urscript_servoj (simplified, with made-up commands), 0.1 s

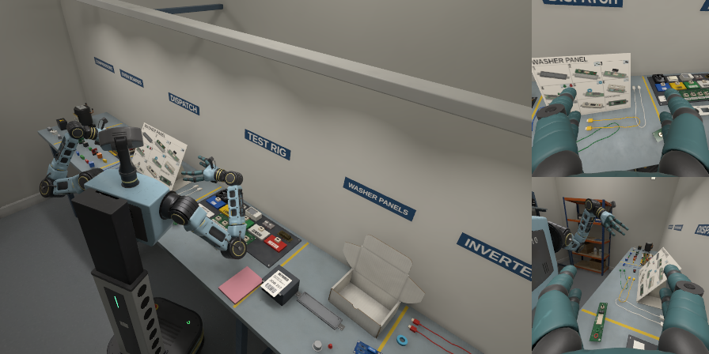R joints 10 41 12 136 122 -70 49, 342 -103 344, 6 100 -7, 99 -5 11, 112, tips 19 -66 131, 19 66 131, -19 66 131, -19 -66 131. L joints -17 60 73 137 107 -86 96, 363 327 374, 75 -43 -50, -47 -88 5, 112, tips 19 66 131, 19 -66 131, -19 -66 131, -19 66 131. Torso joints 707. Base. Camera -765 -883 1219, 77 29 -57, 38 -92 5
right: servoj([0.1830, 0.7210, 0.2019, 2.3709, 2.1311, -1.2148, 0.8504])
right: rq_move(0)
right: set_thumb([0.019, -0.066, 0.131])
right: set_index([0.019, 0.066, 0.131])
right: set_middle([-0.019, 0.066, 0.131])
right: set_ring([-0.019, -0.066, 0.131])
left: servoj([-0.2954, 1.0558, 1.2774, 2.3928, 1.8612, -1.5014, 1.6725])
left: rq_move(0)
left: set_thumb([0.019, 0.066, 0.131])
left: set_index([0.019, -0.066, 0.131])
left: set_middle([-0.019, -0.066, 0.131])
left: set_ring([-0.019, 0.066, 0.131])
set_torso([0.707])
set_base([0.000, 0.000, 0.0000])

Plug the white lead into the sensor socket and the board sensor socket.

right: servoj([0.1780, 0.7202, 0.2087, 2.3732, 2.1332, -1.2165, 0.8500])
left: servoj([-0.2944, 1.0568, 1.2795, 2.3960, 1.8621, -1.5023, 1.6761])
set_base([0.014, 0.009, 0.0579])
